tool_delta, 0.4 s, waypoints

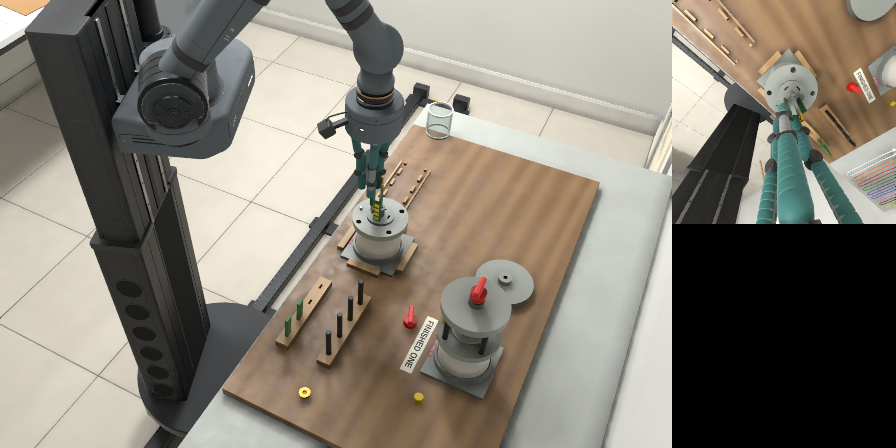R 64 885 958, -1 100 0, 89 1 -45, 17. Base. Camera 1070, 0 72 70, 100 0 0

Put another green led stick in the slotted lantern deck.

R501502504500500500497 B500500500
